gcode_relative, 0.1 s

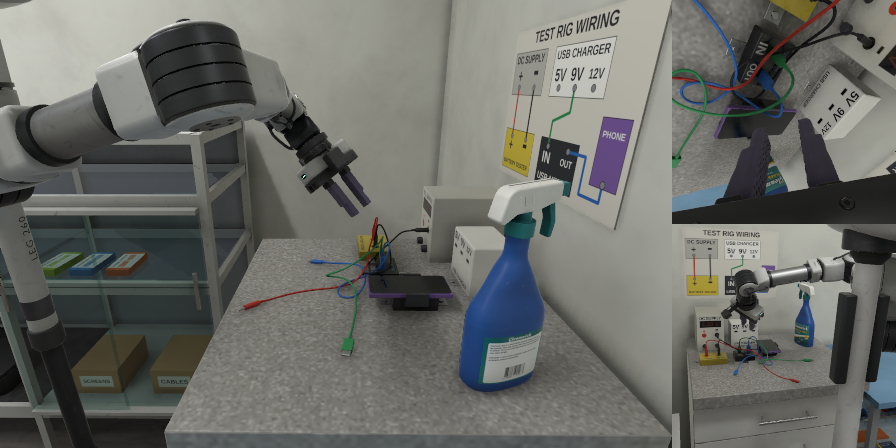R 735 263 154, 62 -14 -77, 61 70 37, 27. Base. Camera 737 -463 373, -6 94 -34, 100 6 0

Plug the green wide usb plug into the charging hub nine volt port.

G91 G1 X-1.0 Y-4.4 Z13.5 A3.2 B0.3 C-7.2 S26.7
